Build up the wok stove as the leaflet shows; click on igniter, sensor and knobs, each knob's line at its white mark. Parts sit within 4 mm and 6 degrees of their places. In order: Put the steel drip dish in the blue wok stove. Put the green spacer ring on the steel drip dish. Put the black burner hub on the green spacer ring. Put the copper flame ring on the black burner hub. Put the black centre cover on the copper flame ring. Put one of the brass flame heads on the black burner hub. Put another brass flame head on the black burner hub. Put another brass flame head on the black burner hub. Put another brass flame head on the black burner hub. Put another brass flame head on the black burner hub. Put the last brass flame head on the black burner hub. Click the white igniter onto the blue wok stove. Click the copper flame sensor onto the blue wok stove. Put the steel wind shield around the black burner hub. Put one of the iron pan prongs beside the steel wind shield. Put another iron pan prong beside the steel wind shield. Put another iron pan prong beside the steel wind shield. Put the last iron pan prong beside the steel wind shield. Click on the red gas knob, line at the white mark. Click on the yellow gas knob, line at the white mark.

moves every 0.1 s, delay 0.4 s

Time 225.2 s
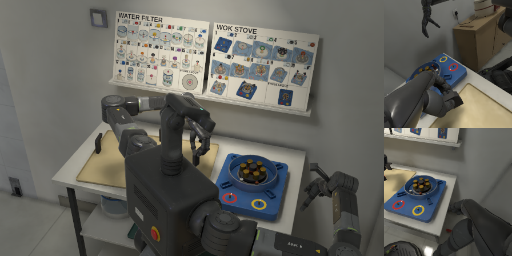C534 R603778550451586509537511592096t515488623i521606624m504606625r487607622l472604602e600743447 L508787631486597480416499554009t515465624i523441625m506441625r490457556l478458551e423736633

L522491501501479500500
L523491502501479500500
L523491501500479500500
L523492501500479499500
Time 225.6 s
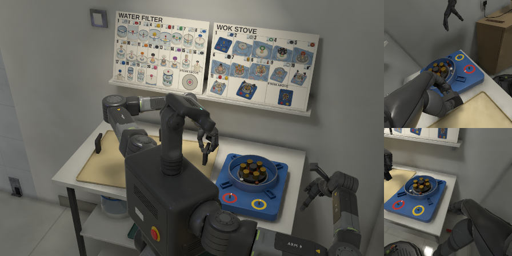C534 R603778550451586509537511592096t515488623i521606624m504606625r487607622l472604602e600742447 L517785632492597476404499528009t515465624i523441625m506441625r490457556l478458551e424736633

L522492501500479499500
L522492501500479500500
L523492500500479500500
L523493501501479500500
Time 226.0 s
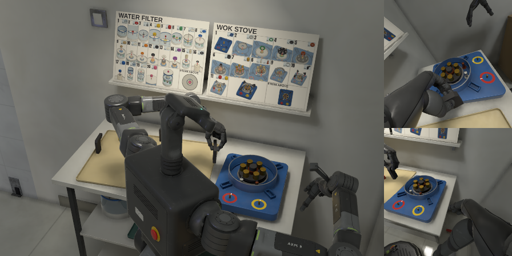C534 R603778550451586509537511592096t515488623i521606624m504606625r487607622l472604602e600742447 L527782633499597476400499499009t515465624i523441625m506441625r490457556l478458551e427736634

L523493501501479500500e519499506
L523492501500479500500e523498506
L523492501500479500500e526499506
L522494501500479500500e527499506
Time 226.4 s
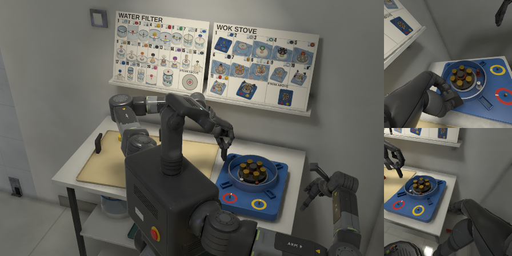C534 R603778550451586509537511592096t515488623i521606624m504606625r487607622l472604602e600742447 L536780634506597476404499471009t515465624i523441625m506441625r490457556l478458551e432737636

L522495500500479500500
L522496500500478500500
L523496500501479499500
L522498501501479500500
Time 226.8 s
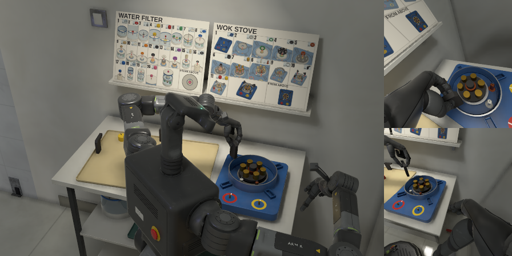C534 R603778550451586509537511592096t515488623i521606624m504606625r487607622l472604602e600742447 L546778635512597479416499445009t515465624i523441625m506441625r490457556l478458551e441736639

L523499501500479500500
L523499501500479500500
L523499500500479500500
L522499500500479500500
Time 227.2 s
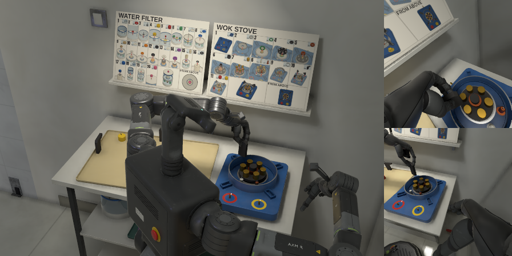C534 R603778550451586509537511592096t515488623i521606624m504606625r487607622l472604602e600743447 L555777636518597484436499423009t515465624i523441625m506441625r490457556l478458551e453737640

L522499500500479500500
L522500501501479500500
L523501500501479500500e540497488
L523502501500479500500
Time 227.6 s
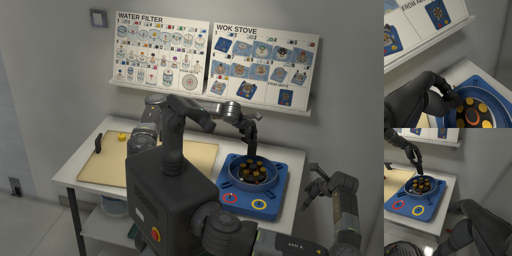C534 R603778549451586509537511592096t515488623i521606624m504606625r487607622l472604602e600743447 L565778637522597489460499408009t515465624i523441625m506441625r490457556l478458551e468737640

L523502501500480500500
L522504501500480500500
L522504500501480500500
L522505501501479500500
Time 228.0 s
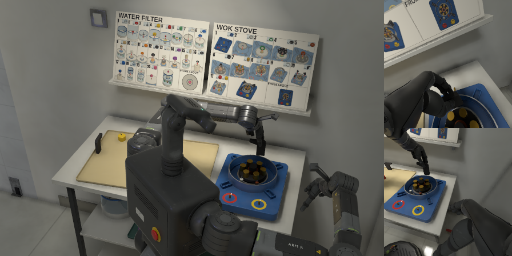C534 R603778549451586509537511592096t515488623i521606624m504606625r487607622l472604602e600743446 L575779637524597496489499401009t515465624i523441625m506441625r490457556l478458551e484738636

L523506501500479500500
L520511501500481499500
L516520500500485499500
L509526500501490500500
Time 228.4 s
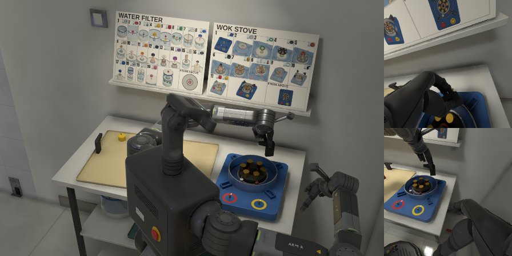C534 R603778549451586509537511592096t515488623i521606624m504606625r487607622l472604602e600743446 L584781638524597503517499401009t515465624i523441625m506441625r490457556l478458551e499738628

L504525501
L500517501
L498507500
hold
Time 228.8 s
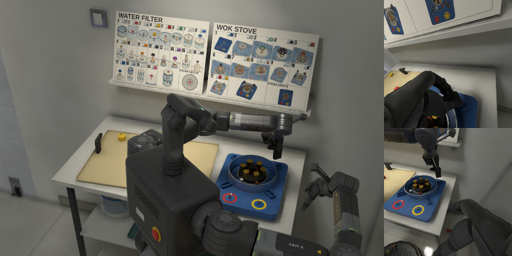C534 R603778549451586509537511592096t515488623i521606624m504606625r487607622l472604602e600742446 L593786639522597509542499409009t515465624i523441625m506441625r490457556l478458551e514741618

L498498500
hold
hold
hold
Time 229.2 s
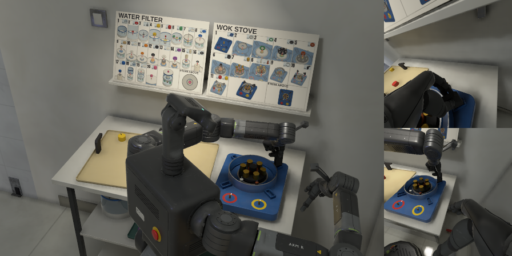C534 R603778549451586509537511592096t515488623i521606624m504606625r487607622l472604602e600742446 L594794639522597510546499411009t515465624i523441625m506441625r490457556l478458551e516745614

L498498500
L497498500
hold
L498497500
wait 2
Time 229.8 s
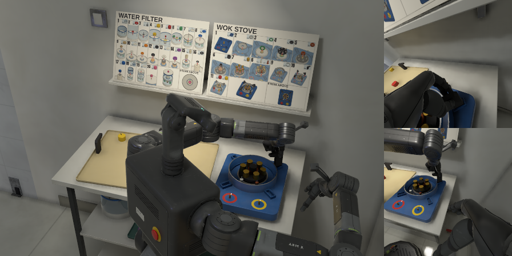C534 R603778549451586509537511592096t515488623i521606624m504606625r487607622l472604602e600742446 L594794639522597510545499411009t515465624i523441625m506441625r490457556l478458551e516745614

L499499500
L498502500e502499499
L498504500e502499499
L498504501
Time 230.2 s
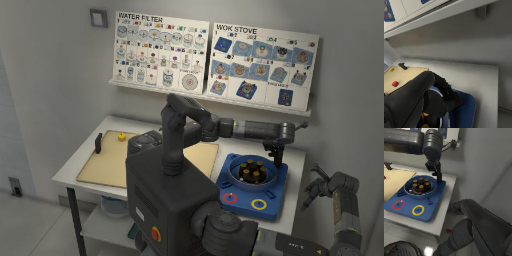C534 R603778549451586509537511592096t515488623i521606624m504606625r487607622l472604602e600742446 L594794639522597510545499411009t515465624i523441625m506441625r490457556l478458551e516745615

L499504501
L499504500
L498504499500499500500
L498504500
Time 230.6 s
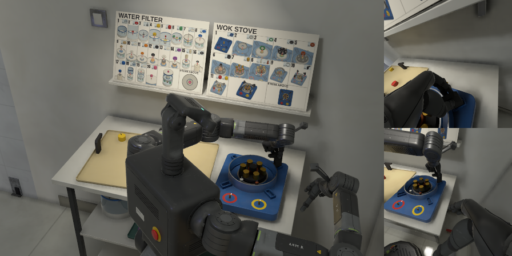C534 R603778549451586509537511592096t515488623i521606624m504606625r487607622l472604602e600742446 L594796639522597511545500411009t515465624i523441625m506441625r490457556l478458551e516745615

L498504500
L499503500
hold
hold
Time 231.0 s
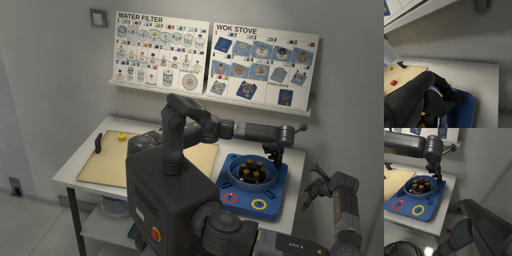C534 R603778549451586509537511592096t515488623i521606624m504606625r487607622l472604602e600742446 L594798639521597511546500411009t515465624i523441625m506441625r490457556l478458551e516746614

hold
L498502501t500489496i500506498m500506497
L498503501t500498500i500501500m500501500
Lt500501500i500499500m500499500
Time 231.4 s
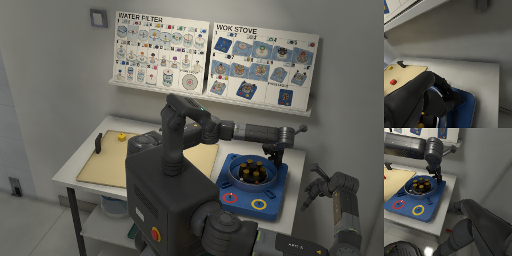C534 R603778549451586509537511592096t515488623i521606624m504606625r487607622l472604602e600742446 L594799639522597511546500411009t515465624i523441625m506441625r490457556l478458551e516747614

L498501500t500501500i499498500m500498500
L499499500t500501500i500497500m500497500
L498495500t500502500i500497500m500497500
L498488500t500506500i500494500m500493500r500502502l500501502
L497480500i500495500r500502504l501502503
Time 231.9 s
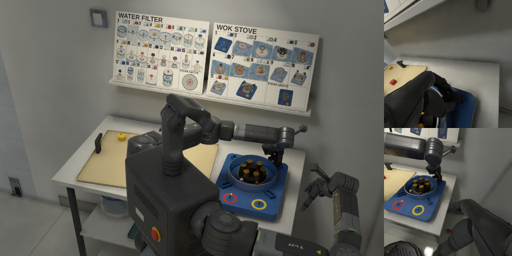C534 R603778549451586509537511592096t515488623i521606624m504606625r487607622l472604602e600743447 L594800639522597511546500411012t515467624i523440625m506441625r490457556l478458551e516747614

L491473499500501500500r500502507l501502506
L481472498500502500500l500501503
L465480496499503501500e469492528
L452490496499505502500r500500502l500500502e460497532
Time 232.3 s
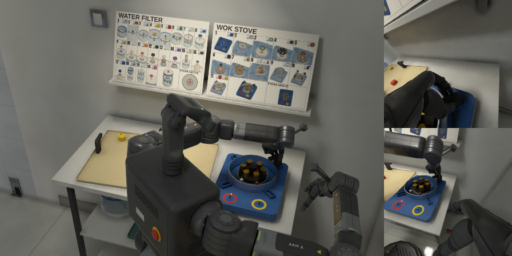C534 R603778549450586509537511592096t515488623i521606624m504606625r487607622l472604602e600743446 L594797639522597511546500411021t515471624i523435625m506435625r490458557l478459552e516746614

L443497497498506503500r500500502e452501533
L440500499498506503500r500500502e449497530
L439501502498506503500l500500502e447491527
L440501505499506503500e447491522
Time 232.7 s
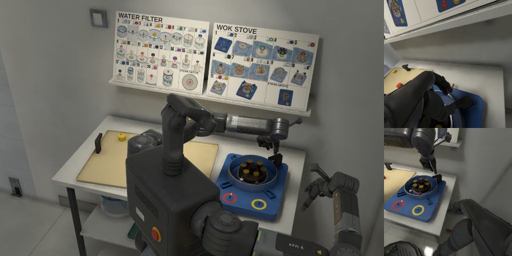C534 R603778549450586509537511592096t515488623i521606624m504606625r487607622l472604602e600742446 L585788638521597510543500410026t515474624i523433625m507432625r490459563l478460556e509742621

L440503508499506504500l501500501e445494518
L441503511499506504500
L442503515498507503500
L444503517498507503500
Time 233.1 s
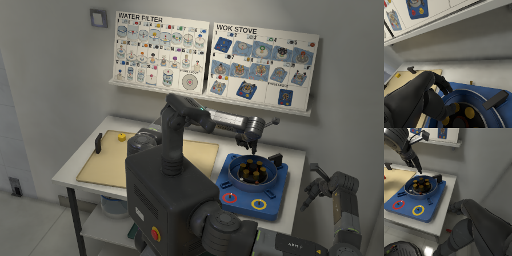C534 R603778549451586509537511592096t515488623i521606624m504606625r487607622l472604602e600742446 L561788638519598507535500406026t515474624i523433625m507432625r490459565l478460559e489741633

L445503521499506503500
L446504523500506503500
L447504527500506503500
L449504529499506503500
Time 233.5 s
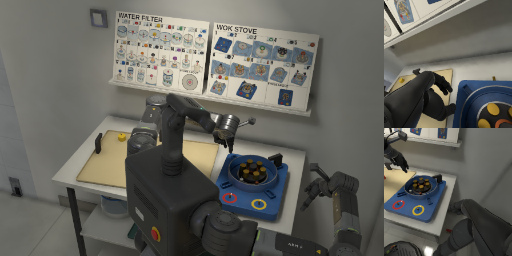C534 R603778549451586509537511592096t515488623i521606624m504606625r487607622l472604602e600743447 L538789643515599504527500404026t515474624i523433625m507432625r490459566l479460559e466739640

L451504532499506503500
L453505534500506503500
L455505537500506503500
L456505539500506503500
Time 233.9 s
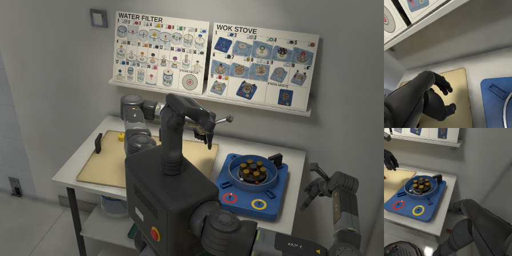C534 R603778549451586509537511592096t515488623i521606624m504606625r487607622l472604602e600743447 L517791653511599502518500402026t515474624i523433625m507432625r490459566l479460559e441738638

L458505540500506503500
L460506541501505503500
L462506544501505502500
L464506544501505502500
